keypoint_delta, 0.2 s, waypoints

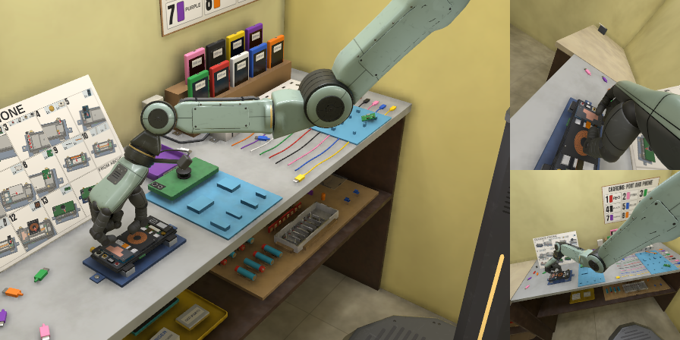R -267 821 1060, -1 100 -2, -73 -2 -69, 16, tips 22 32 129, 23 81 130, 8 53 90, -13 48 80. Camera 874, 1 52 85, 100 -1 0

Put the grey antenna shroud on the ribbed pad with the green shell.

R495503483500501503498500493t500500500i500500500m500500500r500500500
